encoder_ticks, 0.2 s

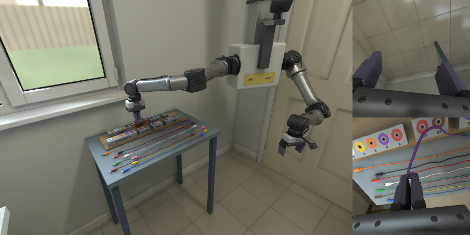R joints 91 37 97 79 -92 -80 42, 207 -797 955, -1 -4 -100, -38 93 -3, 5. L joints 40 13 -62 95 41 -102 64, 449 8 766, 0 0 -100, 0 -100 0, 94. Torso joints 311. Base. Camera 1133 -692 1371, -90 12 -43, 15 99 -5
3079,2470,3154,2942,1006,1135,2529,5,2501,2193,1339,3128,2518,885,2777,94,311,0,0,2048

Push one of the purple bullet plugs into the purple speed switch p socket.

3043,2454,3144,2958,1011,1201,2357,0,2501,2193,1339,3129,2519,884,2778,94,311,0,0,2048
